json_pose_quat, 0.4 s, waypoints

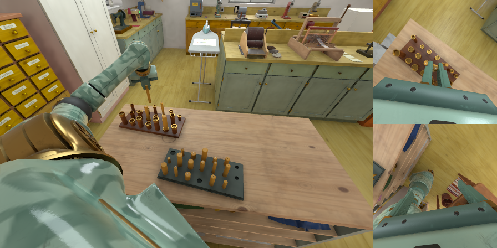R 329 -336 368, 0 1 -100, 0 -100 -1, 110. L 409 655 240, 22 39 -90, 87 -49 0, 12. Base. Camera 95 58 613, 50 51 -70, 71 -70 0
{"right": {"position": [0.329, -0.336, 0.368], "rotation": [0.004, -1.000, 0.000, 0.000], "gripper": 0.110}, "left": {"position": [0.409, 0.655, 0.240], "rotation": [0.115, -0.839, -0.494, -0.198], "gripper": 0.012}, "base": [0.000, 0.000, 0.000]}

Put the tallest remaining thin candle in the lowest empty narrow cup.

{"right": {"rotation": [0.000, -1.000, 0.000, 0.001]}, "left": {"position": [0.394, 0.740, 0.200], "rotation": [0.140, -0.776, -0.586, -0.186], "gripper": 0.000}, "base": [0.000, 0.001, -0.001]}
